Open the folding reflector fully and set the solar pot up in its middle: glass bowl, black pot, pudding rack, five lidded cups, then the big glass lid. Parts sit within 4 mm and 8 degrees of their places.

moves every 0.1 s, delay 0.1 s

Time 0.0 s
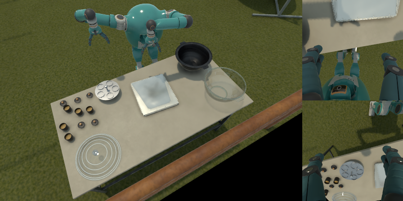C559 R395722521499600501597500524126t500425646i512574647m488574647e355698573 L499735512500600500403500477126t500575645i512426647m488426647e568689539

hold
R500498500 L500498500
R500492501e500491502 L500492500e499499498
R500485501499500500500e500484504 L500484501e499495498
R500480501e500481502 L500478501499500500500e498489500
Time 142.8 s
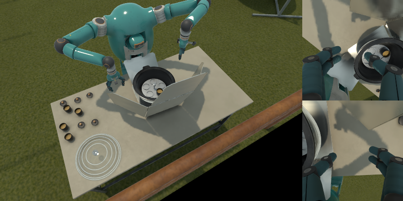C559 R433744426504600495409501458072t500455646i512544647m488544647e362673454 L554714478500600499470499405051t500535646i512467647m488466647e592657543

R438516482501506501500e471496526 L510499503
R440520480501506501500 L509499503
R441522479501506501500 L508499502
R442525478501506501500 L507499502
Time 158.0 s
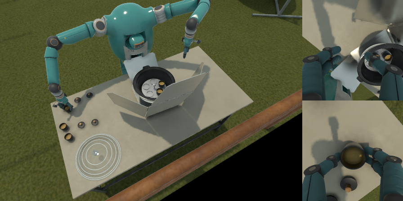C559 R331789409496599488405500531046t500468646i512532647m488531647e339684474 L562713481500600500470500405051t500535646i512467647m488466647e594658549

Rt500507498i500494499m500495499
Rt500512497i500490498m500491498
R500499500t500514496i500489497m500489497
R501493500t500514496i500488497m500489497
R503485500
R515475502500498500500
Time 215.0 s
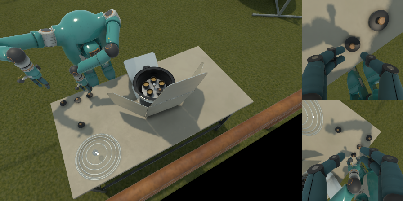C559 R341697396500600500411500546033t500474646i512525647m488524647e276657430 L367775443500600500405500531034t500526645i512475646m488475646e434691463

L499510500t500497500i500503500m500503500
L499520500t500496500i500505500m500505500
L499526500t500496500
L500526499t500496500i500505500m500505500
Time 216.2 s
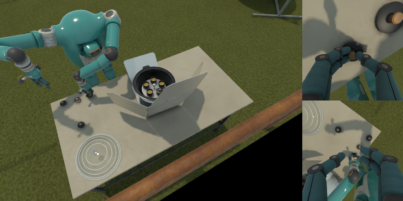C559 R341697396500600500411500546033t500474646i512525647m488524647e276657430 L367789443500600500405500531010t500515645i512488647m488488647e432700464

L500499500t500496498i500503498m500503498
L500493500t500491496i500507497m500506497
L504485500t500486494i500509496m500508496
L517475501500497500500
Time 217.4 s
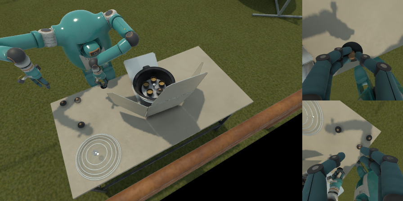C559 R341697396500600500411500546033t500474646i512525647m488524647e276657430 L407758446500600500400500508006t500513645i512490646m488490646e469678475

L558471504501490500500e538478538
L560474504501490499500e535483540
L561478504501490499500e531487541
L562482504501490500500e527491541
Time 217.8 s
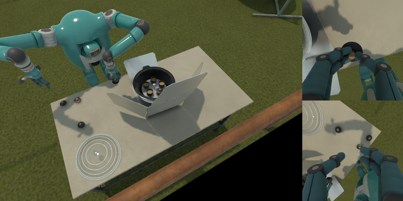C559 R341697396500600500411500546033t500474646i512525647m488524647e276657430 L433746447500600500400500493006t500513645i512490646m488490646e486669492

L564486504500489500500e524494541
L563492505500489500500e520498538
L565495504500489499500e516500535
L565499505500489499500e512502529
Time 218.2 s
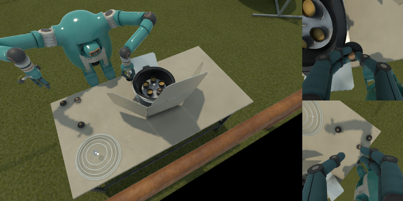C559 R341697396500600500411500546033t500474646i512525647m488524647e276657430 L461741449499600500403499476006t500513645i512490646m488490646e498666510

L566504505501489499500
L565507505501489500500
L564507504500489500500
L564509505500489499500
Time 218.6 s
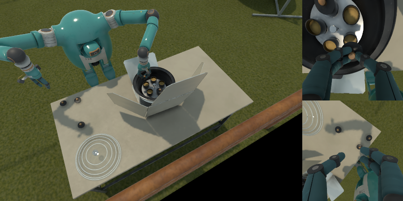C559 R341697396500600500411500546033t500474646i512525647m488524647e276657430 L490742451499600500408499460006t500513645i512490646m488490646e503668522

L563510505500489499500
L557512504500490499500e502509501
L545516503500493499500e500507496
L526517502500496499500e500508496
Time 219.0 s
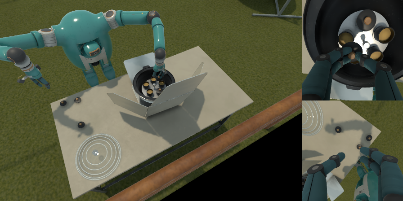C559 R341697396500600500411500546033t500474646i512525647m488524647e276657430 L518749452499600501416500446006t500513645i512490646m488490646e504673524

L509515501
L501510500
hold
hold
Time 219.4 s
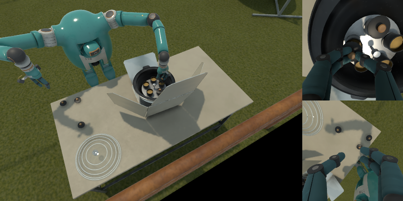C559 R341697396500600500411500546033t500474646i512525647m488524647e276657430 L520753452500600500417500445006t500513645i512490646m488490646e504676523

hold
L500500500
L500500499499500500500
L499500497
L498501497499500500500
L499504497
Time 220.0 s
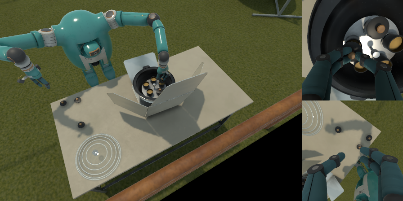C559 R341697396500600500411500546033t500474646i512525647m488524647e276657430 L520753452500600500417500445006t500513645i512490646m488490646e504676523

L500507498
L500510499
L500511500
L500510501
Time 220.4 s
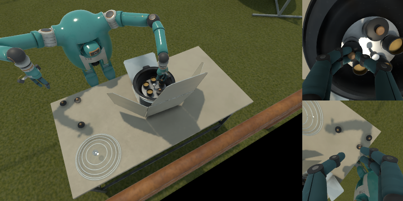C559 R341697396500600500411500546033t500474646i512525647m488524647e276657430 L520756451500600499417499445006t500513645i512490646m488490646e504678522

L500507500
L499506500
L500505500
hold
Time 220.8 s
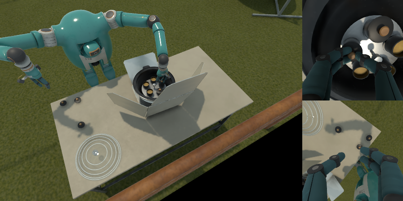C559 R341697396500600500411500546033t500474646i512525647m488524647e276657430 L520759451500600499417499445006t500513645i512490646m488490646e504679522

hold
Lt500492497i500507498m500506498
Lt500497499i500502499m500502499
Lt500501500i500499500m500499500
Lt500502500i500498500m500498500
Lt500503500i500497500m500497500
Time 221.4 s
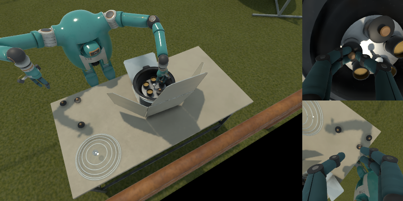C559 R340697396500600500411500546033t500474646i512525647m488524647e276657430 L520760451500600499417499445007t500513645i512489646m488489646e504679521

Lt500504500i500496500m500496500
Lt500513500i500486500m500487500
Lt500514500i500485500m500485500
Lt500510500i500485500m500485500
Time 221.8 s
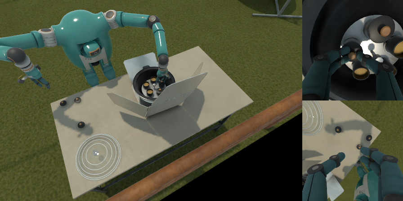C559 R340697396500600500411500546033t500474646i512525647m488524647e276657430 L520760451500600499417499445022t500521645i512482646m488482646e504679521

Lt500502500i500489500m500489500
Li500499500m500498500
Li500503500m500503500
L499498500i500505501m500505501
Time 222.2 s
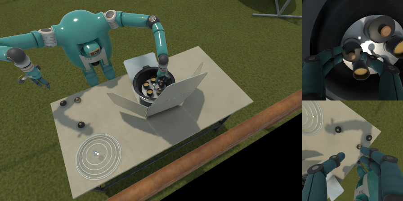C559 R341697396500600500411500546033t500474646i512525647m488524647e276657430 L520760451500600499417499445039t500527645i512471646m488471646e504679521

L499492499
L496484498i500502500
L479478495500503500500
L461476492500506500500
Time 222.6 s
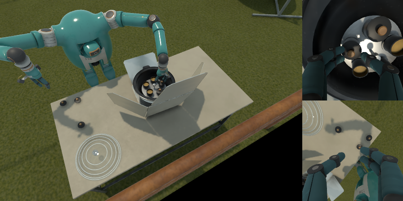C559 R341697396500600500411500546033t500474646i512525647m488524647e276657430 L519756451500600499417499444035t500526645i512475647m488475647e504677522

L447481489500508500500
L440487488500509501500e495489489
L437489486500510501500e492489482
L436489486500510500500
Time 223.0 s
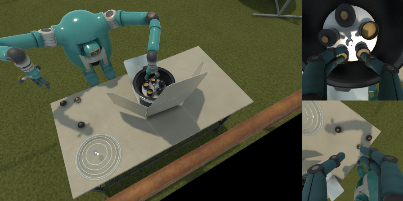C559 R340697396500600500411500546033t500474646i512525647m488524647e276657430 L497748447500600499411499454034t500526645i512476646m488475647e503672520

L436491487500510500500
L436495487501510501500
L436497486500510501500
L436500486500510500500e479497463
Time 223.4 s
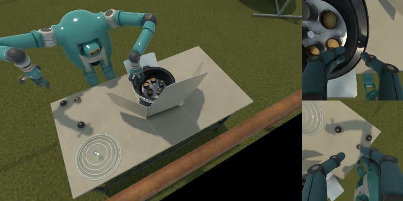C559 R341697396500600500411500546033t500474646i512525647m488524647e276657430 L465744441500600499404500470034t500526645i512476646m488475647e496669505

L436504487500510500500e475498461
L436508487500510500500e472503460
L437512487500509501500e468507461
L438516487500509501500
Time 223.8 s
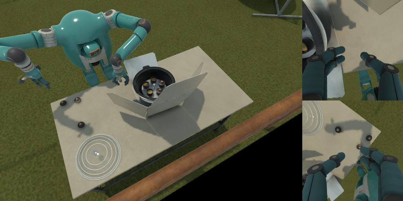C559 R341697396500600500411500546033t500474646i512525647m488524647e276657430 L441746436500600499401500484034t500526645i512476646m488475647e487669492

L439520487500509500500
L440525488500509500500
L441526488500509500500
L441527488500510501500
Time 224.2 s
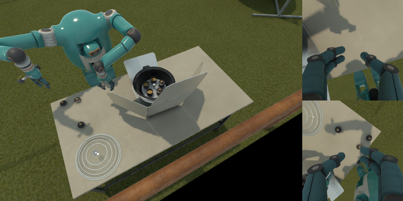C559 R340697396500600500411500546033t500474646i512525647m488524647e276657430 L414755431500600500400500497034t500526645i512476646m488475647e469675476

L443528488499509501500
L443528488499509500500
L446526489499509500500
L450524490499508500500
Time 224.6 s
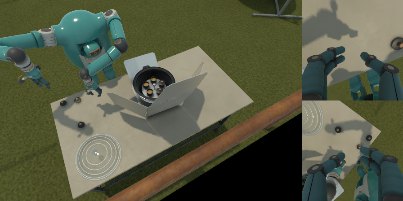C559 R341697396500600500411500546033t500474646i512525647m488524647e276657430 L388767426500600500401500511034t500526645i512476646m488475647e447686465

L464518493500505500500
L478510496500503500500
L490504498
hold
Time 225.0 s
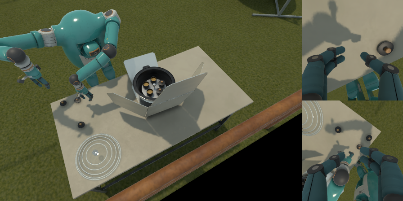C559 R340697396500600500411500546033t500474646i512525647m488524647e276657430 L371775423500600501402500520034t500526645i512476646m488475647e429693463

hold
L501500500
hold
B500498496
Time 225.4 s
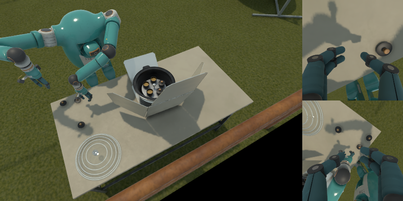C559 R341697396500600500411500546033t500474646i512525647m488524647e276657430 L370775423500600500402500520034t500526645i512476646m488475647e429694463

B500493484
B499487467
B498481452
B497476441
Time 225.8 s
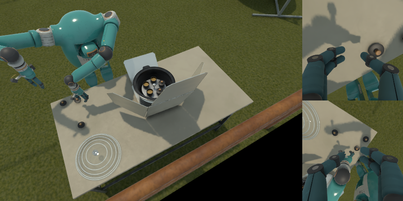C559 R329697397500600500415500552033t500474646i512525647m488524647e269657433 L360775421500600500404500527034t500526645i512476646m488475647e423694459

B497474436
B497474436
B497476440
B498481450
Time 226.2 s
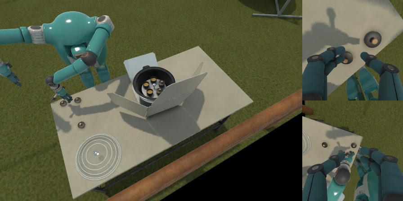C559 R293697403500600500426500568033t500474646i512525647m488524647e243657450 L329775421500600500411500545034t500526645i512476646m488475647e399694447

B498487465
B499493482
hold
hold
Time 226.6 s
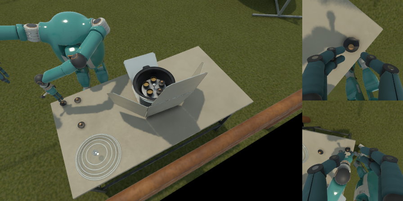C559 R277697409501600500433500574033t500474646i512525647m488524647e229657463 L314775424501600500415500553034t500526645i512476646m488475647e384694442

hold
hold
hold
L500510501t500496500i500504500m500506499
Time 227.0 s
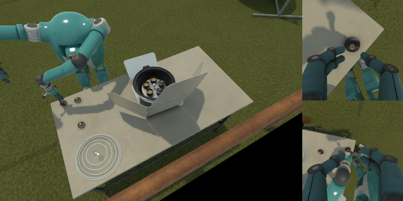C559 R278697409500600500433500574033t500474646i512525647m488524647e229657463 L315775424500600500415500553034t500526645i512476646m488475647e384694442

L500520501500499500500
L500526501i500504500
L500526500t500496500i500504500m500505500
L500522500i500504500
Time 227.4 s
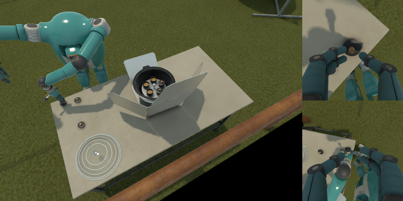C559 R278697409500600500433500574033t500474646i512525647m488524647e229657463 L315784424500600500415500552026t500523645i512479646m488480646e383698443

L499515500t500496500i500504500m500504500
L500508500t500496500i500504500m500504500
Li500504500m500504500
Lt500496500i500504500m500504500
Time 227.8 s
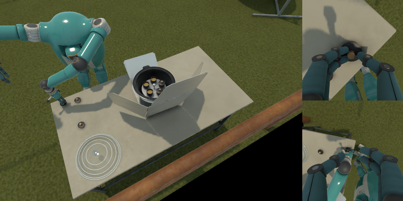C559 R278697409500600500433500574033t500474646i512525647m488524647e229657463 L315789424500600500415500552016t500517645i512484646m488485646e381703444

Li500505500m500504500
Lt500496500m500505500
Lt500496500i500505500
Lt500501500i500505500m500499500
